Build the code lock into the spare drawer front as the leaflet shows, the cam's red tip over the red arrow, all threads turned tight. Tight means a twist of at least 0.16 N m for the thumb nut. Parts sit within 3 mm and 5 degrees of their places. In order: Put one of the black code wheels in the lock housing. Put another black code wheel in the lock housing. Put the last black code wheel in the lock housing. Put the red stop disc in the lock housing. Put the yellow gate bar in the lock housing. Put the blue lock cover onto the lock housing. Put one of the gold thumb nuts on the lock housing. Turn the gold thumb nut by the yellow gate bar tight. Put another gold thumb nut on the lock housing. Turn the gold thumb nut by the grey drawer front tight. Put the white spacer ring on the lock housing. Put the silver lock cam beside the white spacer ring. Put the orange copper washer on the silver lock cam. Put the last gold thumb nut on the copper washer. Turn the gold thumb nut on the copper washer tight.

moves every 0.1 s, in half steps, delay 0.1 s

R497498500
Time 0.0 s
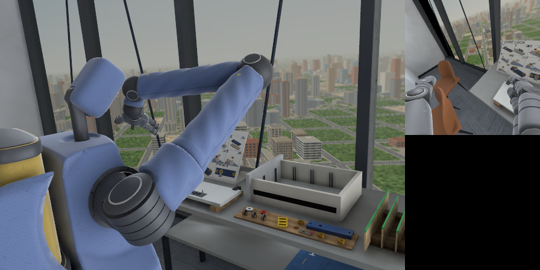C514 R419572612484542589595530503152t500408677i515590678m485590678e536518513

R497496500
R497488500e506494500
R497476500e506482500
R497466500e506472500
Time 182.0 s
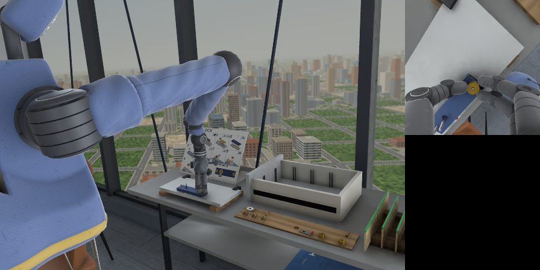C514 R488659613500600499491499400017t500479659i515519660m485519660e513513525

Ri500495500
Ri500495500
Rt500501500i500500499m500499500
Rt500505498i500498498m500496498
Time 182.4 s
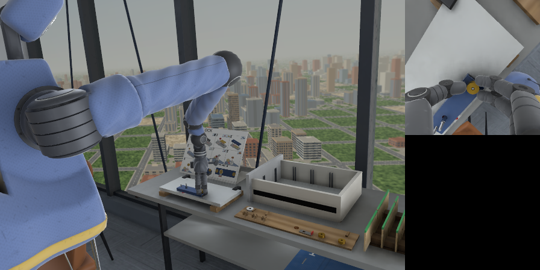C514 R488659613500600499491499400017t500477658i515514660m485520660e513513525

Rt500508497i500496497m500493497
R497498500500506500500t500508496i500494497m500493497e499502501
R497496500500516500500t500505498i500496498m500495498
R497496500500530500500t500505498i500495498m500495498
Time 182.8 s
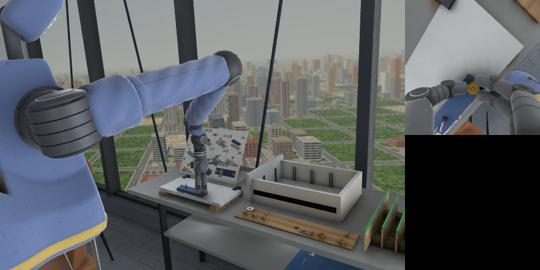C514 R488659613500600499488499401012t500480657i515513659m485517659e513513525

R497496500500540500500
R497496500500546500500
R497498500501548499500
R497498500500546497500t500506497m500494498
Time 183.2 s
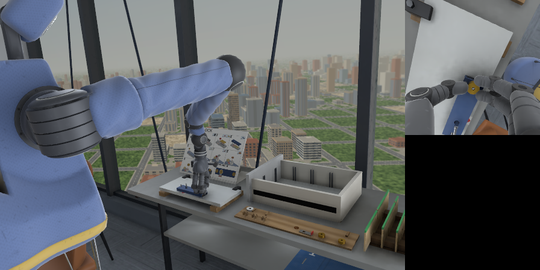C514 R488659613500600500458500409011t500481658i515512659m485517659e516516524

R497498500499546499500
R496498501500548500500t500505498m500495498
R496496501500548500500t500506498m500494498e507524496
R496496501500546500500t500507497i500495497m500493497
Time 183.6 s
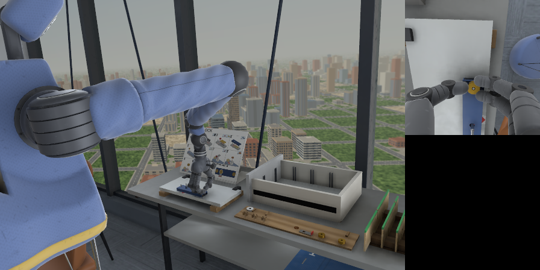C514 R488659613500600500429500429011t500481658i515512659m485517660e518521522

R496498501500544500500i500494497
R496498501500536500500
R496498501499524499500i500495497
R496498504499518499500
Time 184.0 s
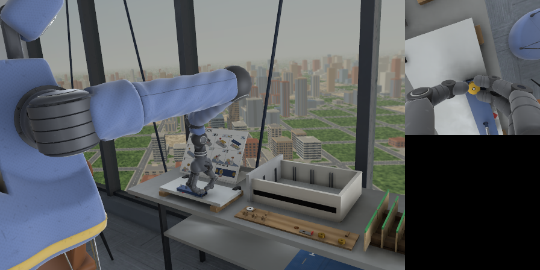C514 R488659612500600500412500453011t500481658i515511659m485518660e520525520

R496498504500516500500t500508497i500494497m500489496
R496496504500516500500e494504506
R496496504500516500500
R494498506500516500500
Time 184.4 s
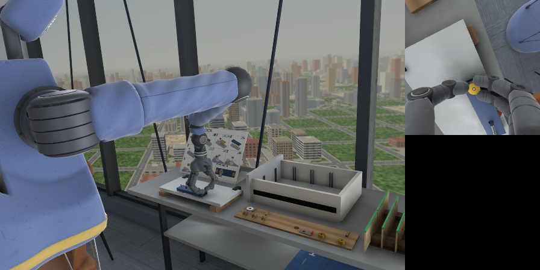C514 R488659612500600500407500464010t500482658i515510660m485519661e520526520

R494498506500516500500
R494498506499516499500
R494498506499516499500
R494498506499516501500i500497498m500487495
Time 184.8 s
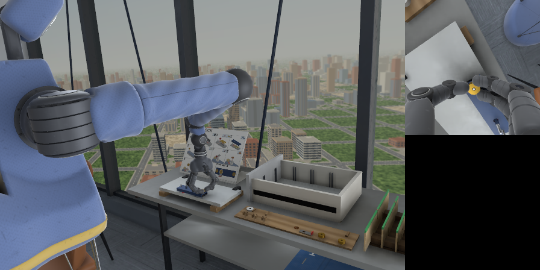C514 R488659612500600500403500475009t500482658i515508659m485519661e521528520

R496496507499516501500
R496496507499526499500
R496496507499540499500
R496496507500548500500
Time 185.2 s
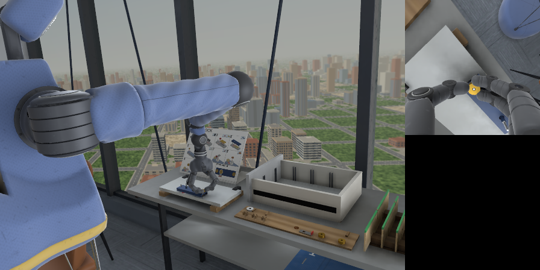C514 R488659612500600500400500492008t500483658i515507658m485519661e521530519

R494498508500546500500
R496498510499530499500i500501500m500487493
R499498501500496500500
Rt500507496i500500499m500489495
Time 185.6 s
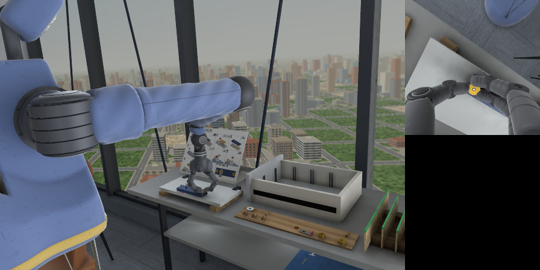C514 R488659611500600500401500517007t500483658i515505657m485519661e522534518

hold
hold
hold
R497498500
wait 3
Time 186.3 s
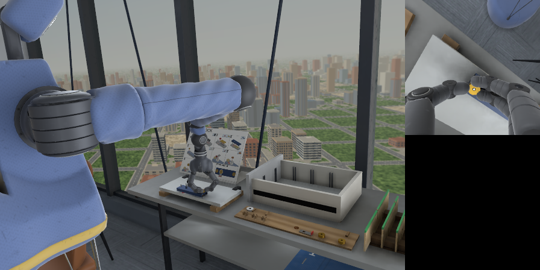C514 R488659612500600500401500512007t500483657i515506657m485519661e523533517

Rm500490495
R497498500500496500500t500503499m500495498
R497498500500492500500t500499500m500499500
Rt500498500i500502500m500501500
Rt500497500i500503500m500503500
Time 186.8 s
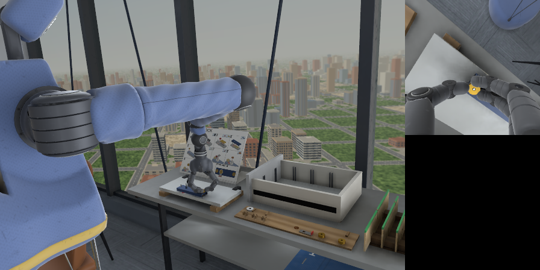C514 R488659612500600500400500508008t500482658i515506657m485520662e523533517

R499496499500498500500t500497500i500505501m500504500
R497494500t500492501i500515502m500507499
R497494500t500495500i500519503m500506498
Rt500497500i500520503m500503498
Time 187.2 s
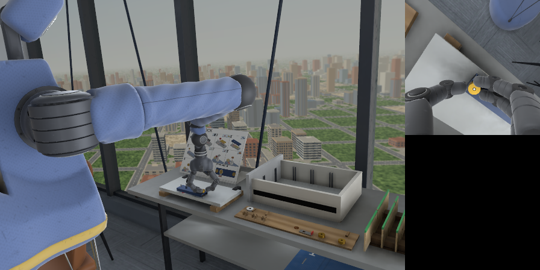C514 R488659611499600500400499508021t500476658i515514657m485525661e523532517

Rt500499500i500509502m500498499
Ri500501501m500497500
R497498500499494499500i500497501
R496502504499472499500
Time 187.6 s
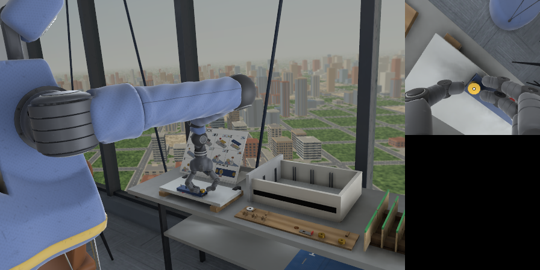C514 R488659611499600500400499507029t500474658i515526660m485525660e523532517

R493504507501450499500i500498500
R494504506500440500500
R496500501500438500500
R499498499500438500500e490476510
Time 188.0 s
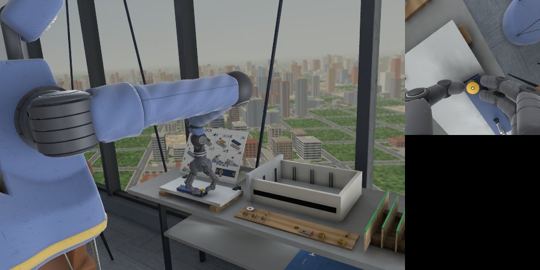C514 R488660613500600500405500470028t500474658i515524660m485524660e521530520

R499496499500442500500
R497498500500464500500
hold
hold
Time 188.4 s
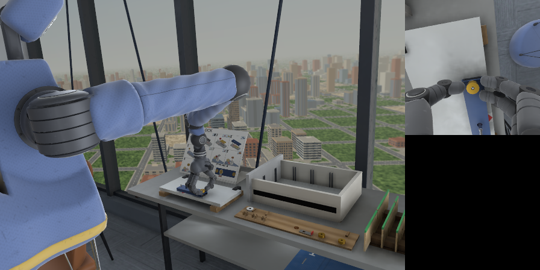C514 R488660613500600500420500440028t500474658i515524660m485524660e519525521

hold
Rt500504500i500495500m500495500
R497496500
Rt500504500i500495500m500495500
Rt500503500i500495500m500495500
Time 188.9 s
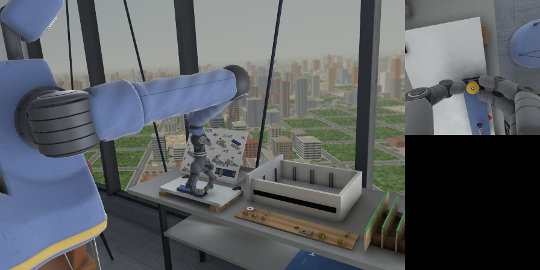C514 R488660613500600500420500440020t500478658i515520660m485520660e519525521

Rt500503500i500495500m500495500
Rt500498500i500495500m500495500
Ri500495500m500495500
Rt500500499i500499500m500499500
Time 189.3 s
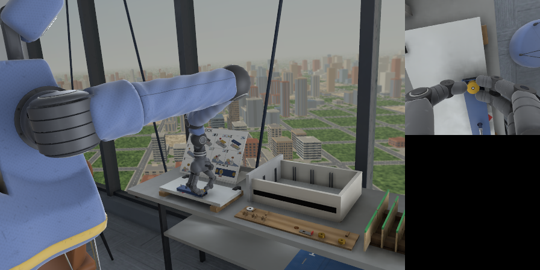C514 R488660613500600500420500440015t500478658i515515660m485516660e519525521

Rt500506498i500497498m500497498
Rt500511495i500494496m500494496
Rt500513493i500490494m500490494
Rt500512494
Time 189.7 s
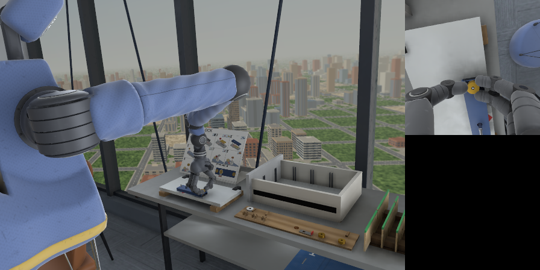C514 R488660613500600500420500440011t500480657i515514659m485515660e519525521

Rt500512494i500490495m500489495
Rt500512495
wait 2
R497498500501506499500
R497498500501512499500
R499498499500514500500
